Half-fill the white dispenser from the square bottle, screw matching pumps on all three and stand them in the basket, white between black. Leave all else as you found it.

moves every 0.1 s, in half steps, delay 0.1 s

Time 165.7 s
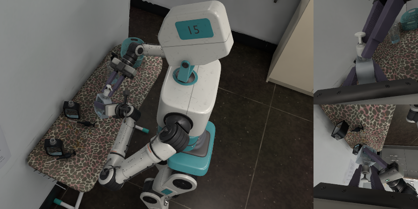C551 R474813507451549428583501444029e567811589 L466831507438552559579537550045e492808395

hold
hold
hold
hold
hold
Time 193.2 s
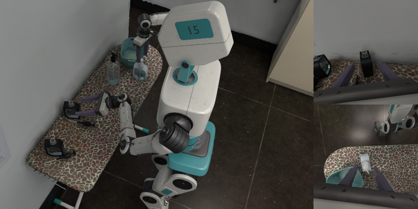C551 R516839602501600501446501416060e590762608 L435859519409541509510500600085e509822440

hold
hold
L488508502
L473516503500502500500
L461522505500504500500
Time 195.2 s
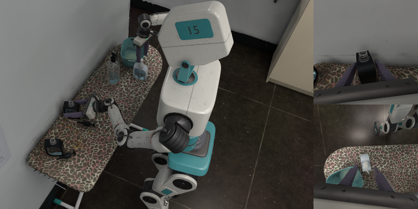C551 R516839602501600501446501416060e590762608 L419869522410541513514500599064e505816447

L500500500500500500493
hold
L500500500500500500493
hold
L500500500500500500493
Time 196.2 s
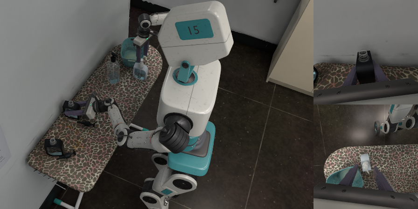C551 R516839602501600501446501416060e590762608 L419869521410541513514500599045e505816447

R494502489501490502500
R487502479502478506500
R476506468503464509500
R470508455506452511500
R465508447506444513500
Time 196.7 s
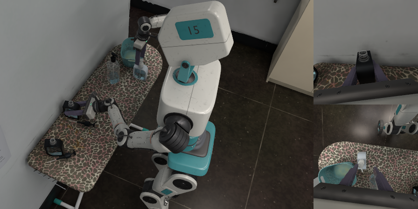C551 R513840596495600502465501406060e590763608 L419869521410541513514500599045e505816447

R461508442508438516500
R461510442510436516500
R460510440513436514500
R460510440515438514500e472528499
R458510440515438514500e470528498
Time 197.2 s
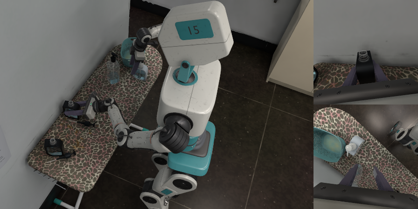C551 R502842580479598505524510403060e585770608 L419869521410541513514500599045e505816447

R458510440518438515500e468540492
R460512440520440514500e467544490
R460512440524440513500
R460514440525440512500
R460514440526442514500
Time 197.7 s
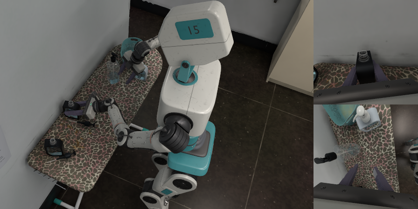C551 R490846561462592507574535442060e572784605 L419869521410541513514500599045e505816447

R460514440528442514500 L500498500
R461514442532442512500 L500482500
R461514442534444512500 L499464498
R462514439534446512500 L502448489500502500500
R462516439536446511500 L508440474500506500500
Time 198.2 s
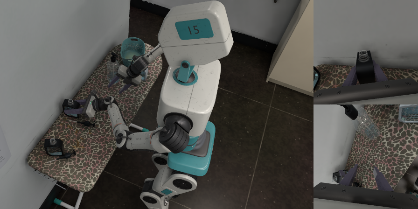C551 R479850544446584509584554501060e560795598 L419862520410541514515500599045e503817442

R462516439537446510500 L515454446500514500500
R460516440540448512500 L521472421500520500500
R462518439542450511500 L526484409500522500500
R462518439542452511500 L530488409500522500500
R463518441544452510500 L530492409498522501500
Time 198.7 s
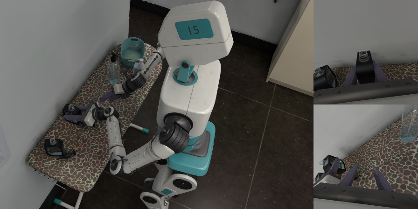C551 R469854529435575511566550556060e549802590 L425854502414542528531499595045e501821415

R463518441546454510500e443506456 L529498407499522503500
R462518439548456509500 L529502407501524502500
R463518441548458509500 L530508409500524500500
R467518446545462508500 L528510414500522500500
R471516453539466508500 L526510421501518502500
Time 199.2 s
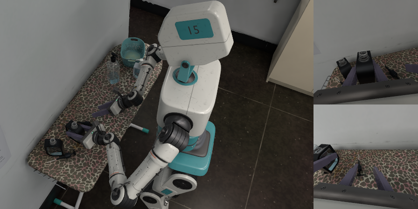C551 R458860512423563512530519593060e533804577 L433854477422542546551500586045e505812378

R479512463530474507500 L519510438501514502500
R485508475518484504500 L512508460500510500500
R492504490509492501500 L506504481
hold
hold
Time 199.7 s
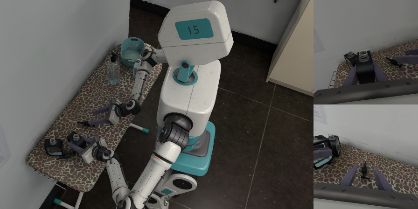C551 R454862505419557511513500599060e526804569 L437856465426541554559500581045e512803363

hold
R500500500
hold
hold
hold
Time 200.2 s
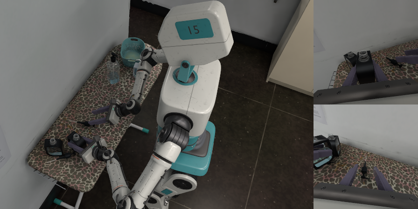C551 R454862505419557510513500599060e526804569 L437856465426541554559500581045e512803363

hold
hold
hold
hold
hold
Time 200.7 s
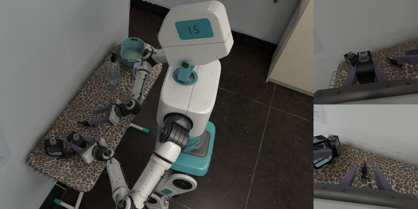C551 R454862505419557510513500599060e526804569 L437856465426541554559500581045e512803363

hold
hold
hold
hold
hold
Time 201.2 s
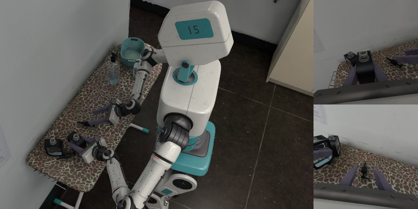C551 R454862505419557510513500599060e526804569 L437856465426541554559500581045e512803363

hold
hold
hold
hold
hold
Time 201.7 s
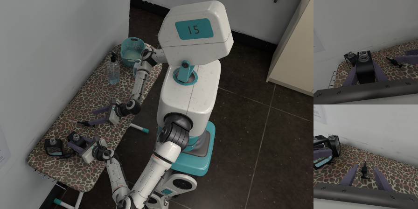C551 R454862505419557510513500599060e526804569 L437856465426541554559500581045e512803363

hold
hold
hold
hold
hold
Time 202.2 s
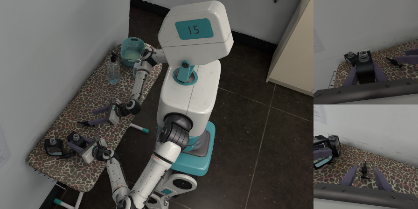C551 R454862505419557510513500599060e526804569 L437856465426541554559500581045e512803363

hold
hold
hold
R494514500 L500500500500500500490
R487528500500502500500
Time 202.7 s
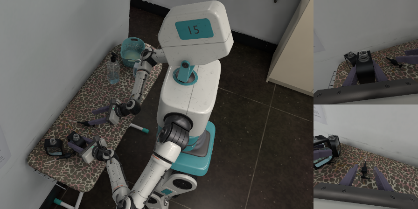C551 R454862505419557510513500599060e526804569 L437856465426541554559500581045e512803363

R483542500
R479548501500502500500
R477542501
R479534501
R481524500
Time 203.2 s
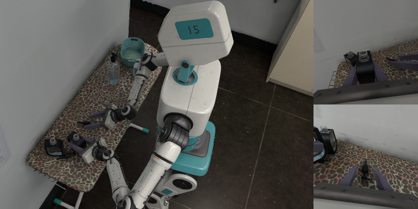C551 R448874505419557512515500599060e526808564 L437856465426541554559500581045e512803363

R484516503500500500460
R490508501500500500460
R496502499500500500460
R500500500500500500460
R500500500500500500471
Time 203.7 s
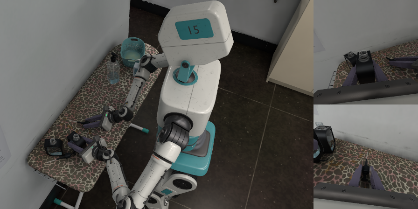C551 R445877506419557512515500599029e526809562 L437856465426541554559500581045e512803363

hold
R500496500
R500480500
R501460502
R503440501496500499500
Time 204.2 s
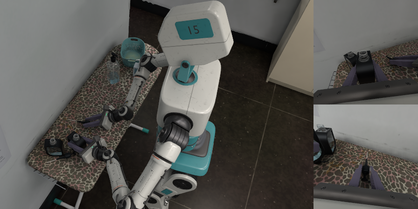C551 R445872506419557512514500599029e525807563 L437856465426541554559500581045e512803363

R503426501492502501500e489468529
R509424501478506499500
R515432501465510497500
R520446502455512499500
R522456501450514496500
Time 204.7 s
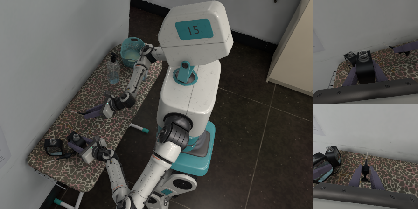C551 R448855506420560504520520596029e526801572 L437856465426541554559500581045e512804363

R523460500447514495500
R524462502447514493500
R524462502448514490500
R524462502449516488500
R526464502449516486500
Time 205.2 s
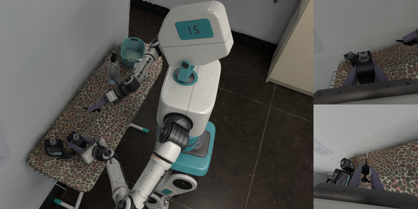C551 R454844507424563483535561571029e537800585 L437856465426541554559500581045e512804363

R525466500450514483500 L503498501
R523466500452514483500 L511500513497502503500
R524466502451516481500 L522502528491504505500
R527466504452516478500 L534504543486508507500
R526466502454514476500 L544506555482510508500
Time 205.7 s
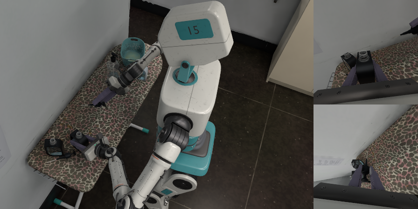C551 R462833507432563462558578525029e550795595 L442857471427542554562508578045e510806366

R526468502455514473500 L548506560482510510500
R526470502455514473500 L549504562482510510500
R527470504456514471500 L551506561480512509500
R527470504457514468500 L551508561480512509500
R526472502459512468500 L549506562482512508500
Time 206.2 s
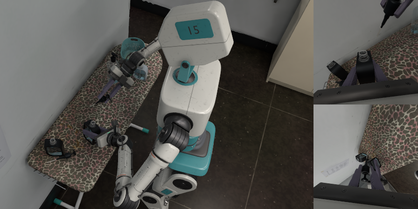C551 R469825508441560446576563488029e557790600 L454859486428545553567526570045e508813376

R526472502459512466500 L545506558484510508500
R527472504460512465500 L536504545487508506500
R528474503462512462500 L526502531491506505500
R526476502466510463500 L514502516494504502500
R523482500470508468500
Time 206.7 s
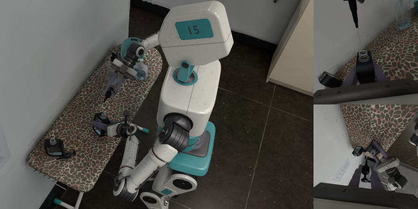C551 R477817509455555429589520459029e565783605 L464860499429547553570539560045e506819389

R515498501480506477500
R509512501490502489500
R504512499 L500498500501500502500
hold
hold
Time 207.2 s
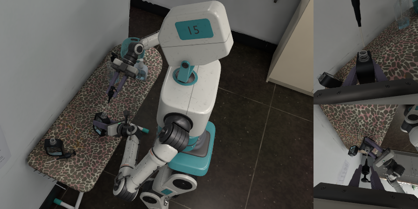C551 R479818509459552425589506455029e567784605 L464860499429546553570539560045e506819389

R500500500
hold
hold
hold
hold
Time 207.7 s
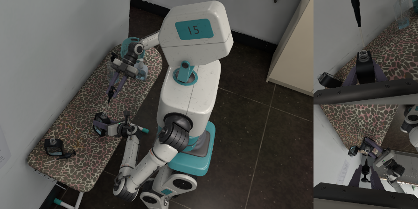C551 R479818509459552425589506456029e567784605 L464860499429546553570539560045e506819389

hold
hold
hold
hold
hold
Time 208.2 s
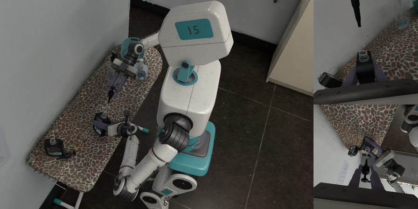C551 R479818509459552425589506456029e567784605 L464860499429546553570539560045e506819389

hold
hold
hold
hold
hold
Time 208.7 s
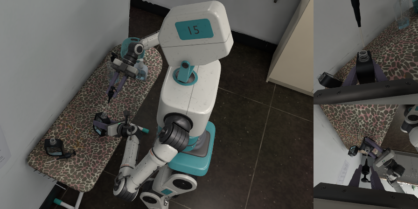C551 R479818509459552425589506456029e567784605 L464860499429546553570539560045e506819389

hold
hold
hold
hold
hold
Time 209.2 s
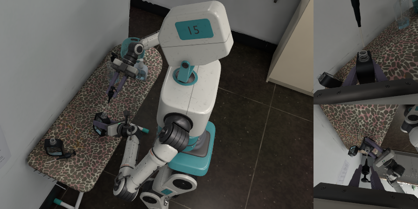C551 R479818509459552425589506456029e567784605 L464860499429546553570539560045e506819389

hold
hold
hold
hold
hold
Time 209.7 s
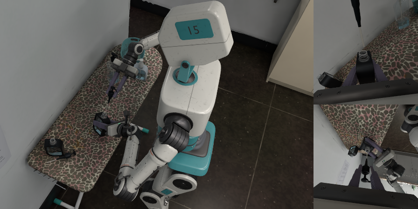C551 R479818509459552425589506456029e567784605 L464860499429546553570539560045e506819389

hold
hold
hold
R496508495498500501500
R492518490494500502500
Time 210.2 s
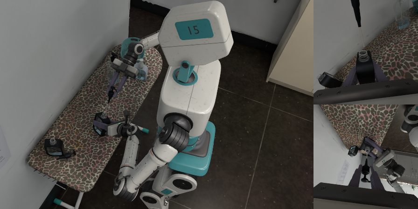C551 R479818509459552425589506455029e567784605 L464860499429546553570539560045e506819389

R491528486
R491536486e487516492
R488540485e484516491
R488542485
R490544484
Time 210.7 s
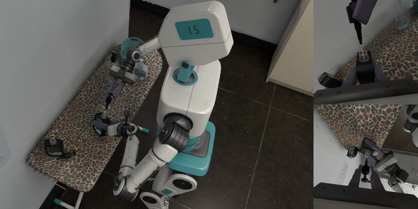C551 R476827505459550424589506456029e564789603 L464860499429546553570539560045e506819389

R489542487
R492536488
R494530489
R496518495
hold
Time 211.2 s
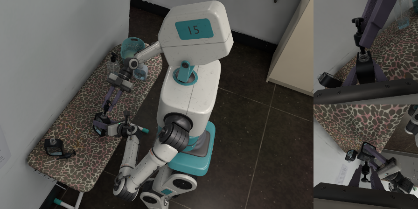C551 R474837501459550424589506456029e561795599 L464860499429546553570539560045e506819389

hold
hold
hold
hold
hold
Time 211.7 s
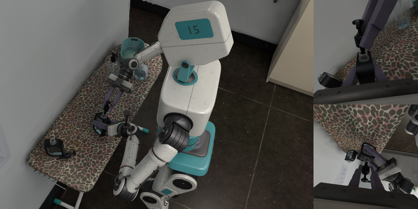C551 R474837502459550424589506455029e561795599 L464860499429546553570539560045e506819389

hold
hold
hold
hold
hold
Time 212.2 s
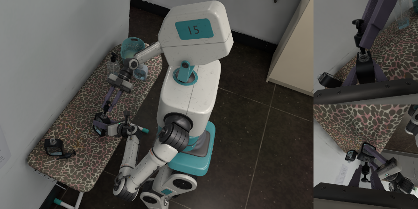C551 R474837502459550424589506455029e561795599 L464860499429546553570539560045e506819389

hold
hold
hold
hold
hold
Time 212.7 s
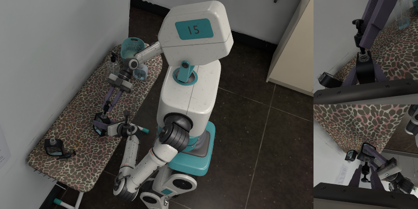C551 R474837502459550424589506455029e561795599 L464860499429546553570539560045e506819389

hold
hold
hold
hold
hold
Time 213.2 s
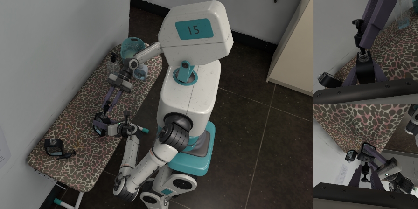C551 R474837502459550424589506455029e561795599 L464860499429546553570539560045e506819389

hold
hold
hold
hold
hold
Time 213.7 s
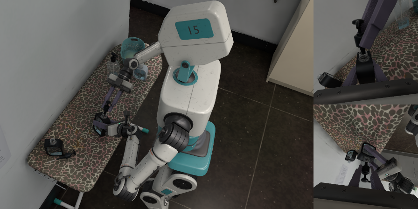C551 R474837502459550424589506455029e561795599 L464860499429546553570539560045e506819389

hold
hold
hold
hold
R496510495
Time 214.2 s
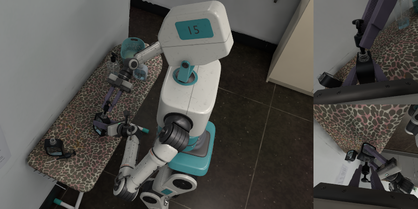C551 R474837502459550424589506455029e561795599 L464860499429546553570539560045e506819389

R494520489
R495520491
R498516494
R499514496
R496512495
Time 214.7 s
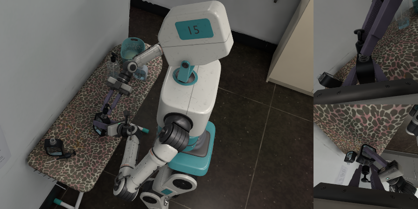C551 R473841500459550424589506455029e560798597 L464860499429546553570539560045e506819389

R497508497
hold
hold
hold
hold
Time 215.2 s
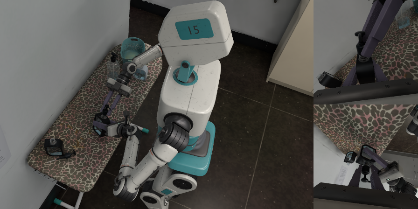C551 R472842499459549423589506455029e559799596 L464860499429546553570539560045e507819389

hold
hold
hold
hold
hold
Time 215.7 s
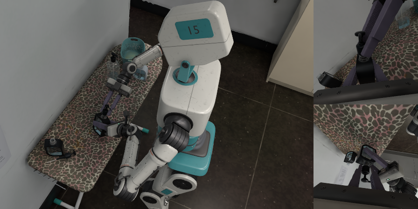C551 R472842499459549423589506455029e559799596 L464860499429546553570539560045e507819389

hold
hold
hold
hold
hold
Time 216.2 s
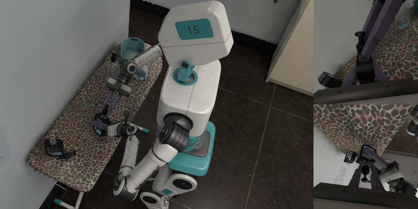C551 R472842499459549423589506455029e559799596 L464860499429546553570539560045e507819389

hold
hold
hold
hold
hold
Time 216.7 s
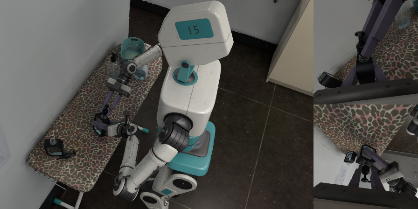C551 R472842499459549423589506455029e559799596 L464860499429546553570539560045e507819389

hold
hold
hold
hold
hold
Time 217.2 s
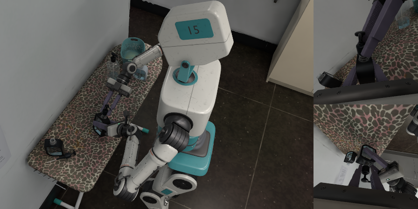C551 R472842499459549423589506455029e559799596 L464860499429546553570539560045e507819389

hold
hold
hold
hold
hold
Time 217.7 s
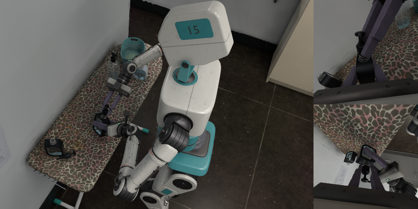C551 R472842499459549423589506455029e559799596 L464860499429546553570539560045e507819389

hold
hold
hold
hold
hold
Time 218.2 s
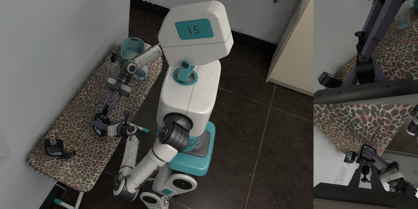C551 R472842499459549423589506455029e559799596 L464860499429546553570539560045e507819389

hold
hold
hold
hold
hold
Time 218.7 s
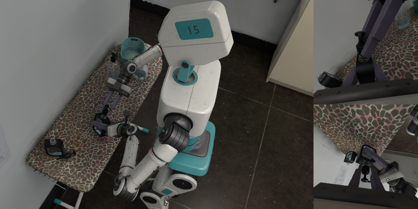C551 R472842499459549423589506455029e559799596 L464860499429546553570539560045e507819389

hold
hold
hold
hold
hold
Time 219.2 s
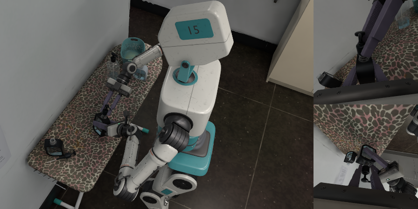C551 R472842499459549423589506455029e559799596 L464860499429546553570539560045e507819389

hold
hold
hold
hold
hold
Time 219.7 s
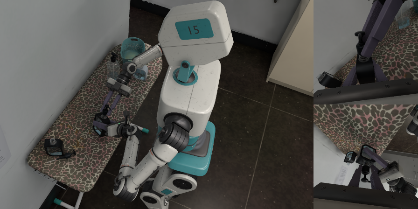C551 R472842499459549423589506455029e559799596 L464860499429546553570539560045e507819389

hold
hold
hold
hold
hold
